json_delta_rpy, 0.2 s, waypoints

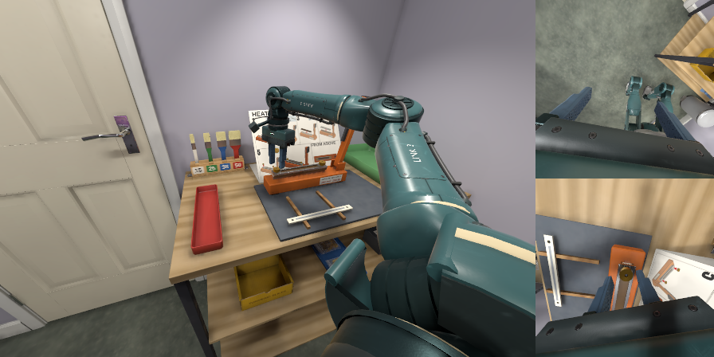R 501 -471 124, 0 0 -100, 100 -2 0, 40. L 309 279 220, 0 0 -100, 0 -100 0, 110. Base. Head -42 29. Camera 97 -61 384, 65 -58 -49, -67 -74 0

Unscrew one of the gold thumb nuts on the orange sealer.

{"right": {"position": {"x": 0.4, "y": -0.2, "z": -2.9}, "rotation": {"roll": 0.0, "pitch": 0.0, "yaw": 0.1}}, "left": {"position": {"x": -0.1, "y": 0.0, "z": 0.0}}, "base": {"forward": 0.1, "left": -0.2, "turn_left": 0.0}}
